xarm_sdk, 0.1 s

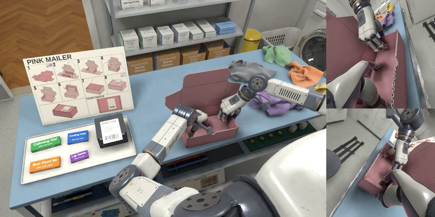R 517 -178 41, 1 -9 -100, 11 99 -8, 3, tips 14 35 124, 21 52 123, 5 53 121, -10 43 54, -22 42 51. L 531 -38 14, 3 -2 -100, -50 86 -3, 96, tips 14 13 122, 24 -106 124, 6 -109 125, -10 -40 66, -21 -39 59. Base. Camera -1 325 833, 64 -23 -74, -33 -94 1
right.set_servo_cartesian([517.3, -177.7, 40.7, -175.2, 1.3, 173.5])
right.set_gripper_position(27)
right.move_thumb(14.3, 34.6, 124.2)
right.move_index(21.0, 52.4, 122.9)
right.move_middle(4.5, 52.9, 121.1)
right.move_ring(-10.3, 43.4, 54.3)
right.move_little(-21.9, 41.8, 50.9)
left.set_servo_cartesian([531.5, -37.5, 14.1, -178.1, 1.1, -149.7])
left.set_gripper_position(850)
left.move_thumb(14.0, 13.3, 122.2)
left.move_index(23.8, -106.4, 123.7)
left.move_middle(6.1, -108.7, 124.9)
left.move_ring(-10.3, -40.0, 66.4)
left.move_little(-21.5, -38.8, 59.4)
base.move(0.0, 0.0, 0.0)

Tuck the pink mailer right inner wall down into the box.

right.set_servo_cartesian([516.1, -180.5, 11.7, -174.7, -0.9, 173.5])
right.set_gripper_position(5)
right.move_thumb(20.3, 74.6, 103.2)
right.move_index(20.0, 38.4, 116.9)
right.move_middle(5.5, 42.9, 116.1)
right.move_ring(-10.5, 42.6, 55.9)
right.move_little(-21.2, 41.9, 51.1)
left.set_servo_cartesian([530.8, -32.6, -11.2, -181.1, 0.0, -149.4])
left.set_gripper_position(802)
left.move_thumb(18.7, 7.9, 123.6)
left.move_middle(6.1, -96.7, 127.9)
left.move_ring(-10.4, -40.1, 66.3)
left.move_little(-21.1, -38.6, 59.3)
base.move(0.0, -0.1, 0.0)
